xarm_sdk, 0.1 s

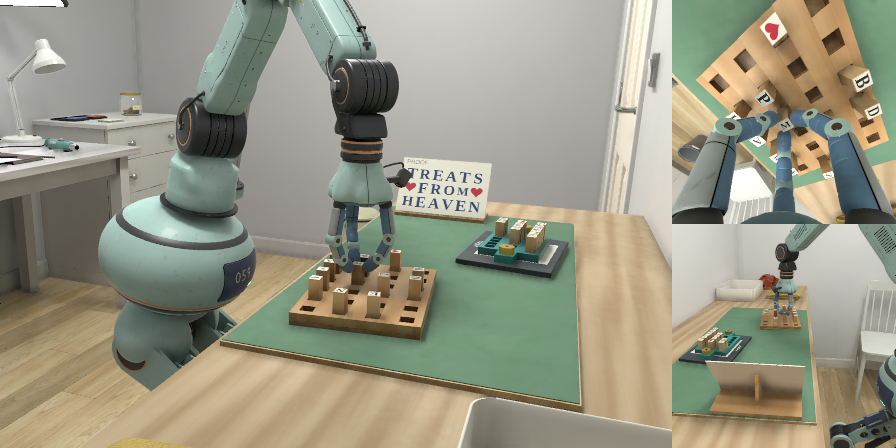R 387 -321 61, 0 0 -100, 51 -86 0, 18, tips 0 -16 147, 15 8 147, -15 9 147. Base. Camera 652 -1195 345, -31 92 -24, 94 33 3
arm.set_servo_cartesian([386.9, -321.3, 61.0, -179.9, 0.2, 30.9])
arm.set_gripper_position(106)
arm.move_thumb(0.0, -16.1, 146.5)
arm.move_index(14.6, 8.5, 146.8)
arm.move_middle(-15.0, 9.0, 146.6)
base.move(0.0, 0.0, 0.0)

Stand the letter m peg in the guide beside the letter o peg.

arm.set_servo_cartesian([386.9, -321.3, 60.9, -179.9, 0.2, 30.9])
arm.set_gripper_position(13)
arm.move_thumb(0.0, -13.2, 145.5)
arm.move_index(9.6, 5.5, 144.7)
arm.move_middle(-11.0, 6.0, 144.6)
